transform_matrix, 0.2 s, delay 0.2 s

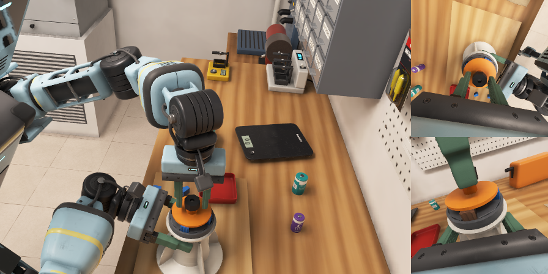R 596 75 101, 96 3 -26, 3 -100 -1, 79. L 596 75 190, 0 0 -100, -98 -20 0, 40. Base. Camera 703 -403 729, -15 78 -61, 97 23 5
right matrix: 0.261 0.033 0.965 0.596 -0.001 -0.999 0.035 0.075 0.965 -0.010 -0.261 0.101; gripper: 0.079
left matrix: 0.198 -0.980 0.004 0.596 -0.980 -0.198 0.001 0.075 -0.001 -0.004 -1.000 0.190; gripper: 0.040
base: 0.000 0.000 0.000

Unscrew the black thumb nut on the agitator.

right matrix: 0.261 0.031 0.965 0.596 0.001 -0.999 0.032 0.075 0.965 -0.007 -0.261 0.101; gripper: 0.070
left matrix: -0.642 -0.767 0.001 0.596 -0.767 0.642 0.005 0.075 -0.005 0.002 -1.000 0.190
